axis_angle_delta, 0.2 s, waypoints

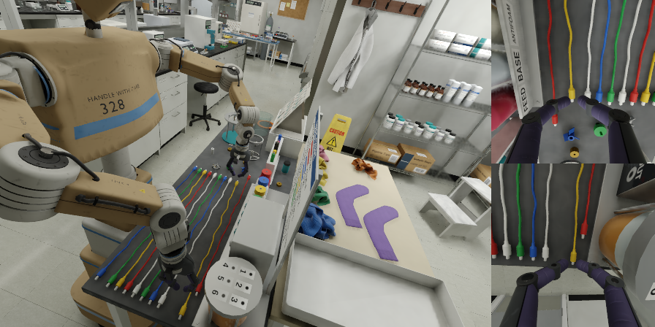R 458 -289 91, 13 1 -99, 98 12 13, 10, tips 0 -15 145, 0 12 145. L 420 278 78, 0 0 -100, -100 -8 0, 10, tips 0 15 145, 0 -12 145. Base. Camera 625 -572 752, -16 81 -57, 94 30 16

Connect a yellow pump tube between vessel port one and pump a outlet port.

right position: 0.3 -0.4 -1.5; rotation: 0.02 -0.10 -0.99 1.6; gripper: 1.6; thumb: 0.0 -0.2 0.1; index: 0.0 0.5 0.1
left position: 0.0 0.0 -0.3; rotation: -0.59 -0.80 0.15 0.2; gripper: 1.6; thumb: 0.0 0.2 0.1; index: 0.0 -0.4 0.1
